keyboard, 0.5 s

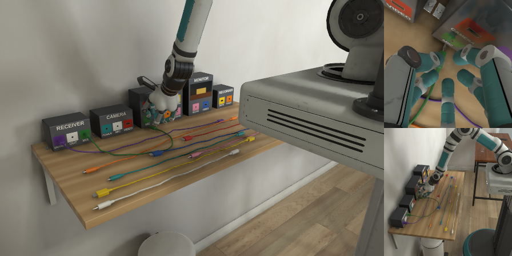R -125 362 991, -36 80 48, 91 18 38, 26, tips 0 -21 147, 23 -7 147, 12 17 146, -12 17 146, -20 -7 146. Base. Camera 1336, 0 38 93, 100 -1 0

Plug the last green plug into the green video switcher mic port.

> d21 f1 s10 i6 q10 j6
